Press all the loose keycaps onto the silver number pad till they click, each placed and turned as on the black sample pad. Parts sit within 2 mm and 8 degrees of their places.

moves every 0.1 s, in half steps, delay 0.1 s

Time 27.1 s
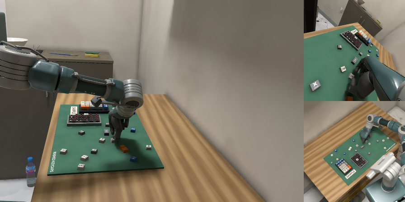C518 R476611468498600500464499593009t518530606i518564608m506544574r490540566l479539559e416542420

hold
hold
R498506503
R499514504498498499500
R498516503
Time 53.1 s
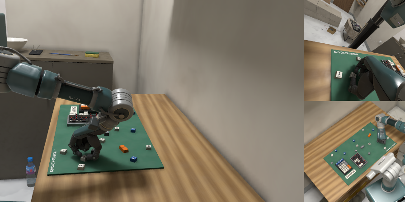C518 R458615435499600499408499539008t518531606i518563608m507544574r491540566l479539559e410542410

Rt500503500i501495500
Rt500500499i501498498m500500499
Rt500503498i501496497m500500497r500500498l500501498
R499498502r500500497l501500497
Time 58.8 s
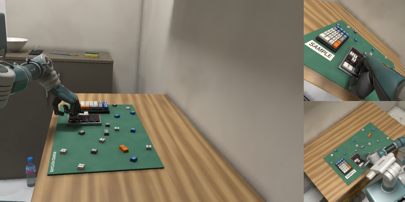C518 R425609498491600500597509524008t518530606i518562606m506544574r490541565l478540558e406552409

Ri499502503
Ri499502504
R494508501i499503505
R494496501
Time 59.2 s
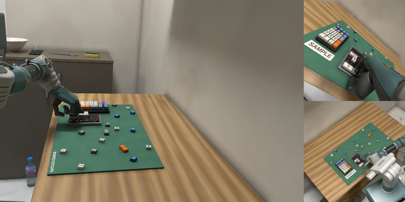C518 R426609498492600500597508524007t518530606i518561605m506544574r490540566l479539559e406552409

R498484499i499504505
R513476493
R535474485498502499500i500500499
R568484469500504497500
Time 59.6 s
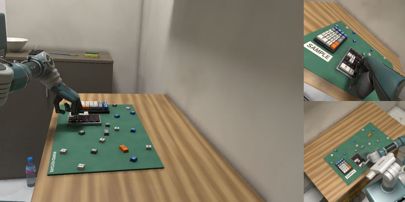C518 R427606497491600499597509524009t518530606i517565610m506544574r490540566l479539559e406550408

R596494453500506497500i500498498
R612498446501508496500i500499499e479478475
R616498444501508496500
R616498444501508496500
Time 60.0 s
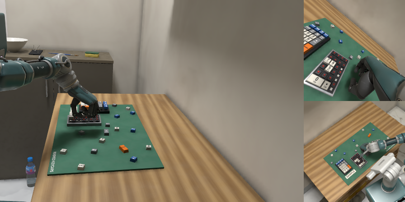C518 R449604487493600500598507519009t518530606i518564608m506544574r490540566l479539559e402546403

R615498446501508496500
R616498447499508494500
R616498447499508494500e518498516
R616498447499508494500e522494520
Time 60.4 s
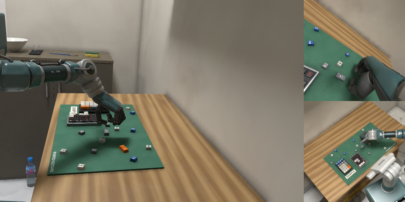C518 R474604475495600500599505513009t518530606i518564608m506544574r490540566l479539559e403545404

R615498446501508496500
R609504449501506496500
R600510454499506494500
R572528468499506494500
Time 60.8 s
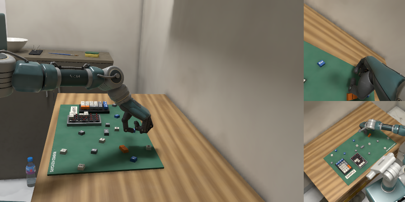C518 R499605463497600501600503509009t518530606i518564608m506544574r490540566l479539559e408545409

R543542481
R518538494
R504526501
R498518506
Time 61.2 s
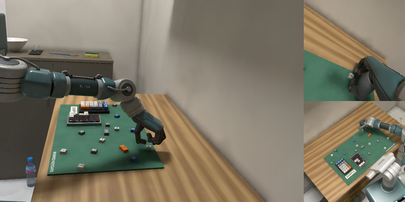C518 R508612459499600501600501506009t518530606i518564608m506544574r490540566l479539559e412548415

R498514503
hold
R499502502
hold
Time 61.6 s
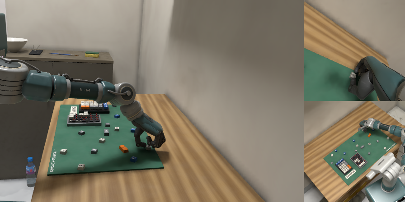C518 R508615459499600501600501506009t518530606i518564608m506544574r490540566l479539559e412550416

hold
R496498502
hold
R498498503
R498498503e505492504
Re503494502
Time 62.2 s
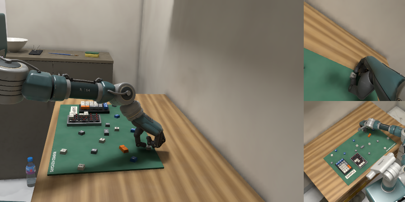C518 R508615459499600501600501506009t518530606i518564608m506544574r490540566l479539559e412550416

hold
hold
R497496500
hold
hold
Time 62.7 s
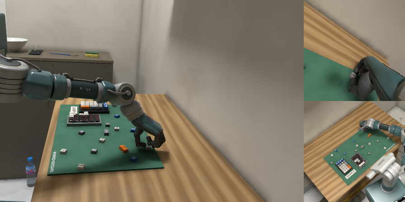C518 R507615459499600501600501506009t518530606i518564608m506544574r490540566l479539559e413549416

hold
Rt500505500i501495500
hold
Ri501494500
Rt500499499i500499499
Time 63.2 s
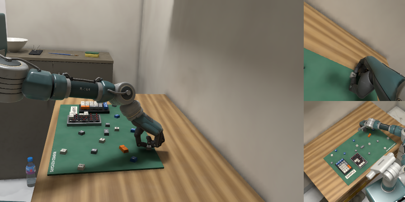C518 R507615459499600501600501506004t518533607i518561609m506544574r490540566l479539559e413549415

Rt500500498i500497498m500500499r500500499
Rt500502497i500496497m500500497r500500497l500500497
Rt500503498e503492502
Rm500500497r500500497e508474503
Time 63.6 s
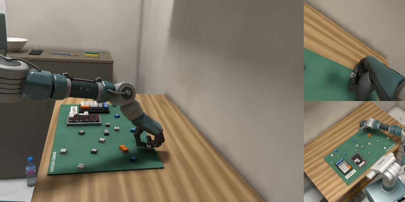C518 R507615459499600501600501506005t518532606i518560608m506544572r490540564l479539558e413549416

Rt500503499i501495498m500500497r500500497l501501498e509462505
R499496502m500500497l501501498e514462508
Rm500500497r500500497l500501498e514462511
R498498503e514460514
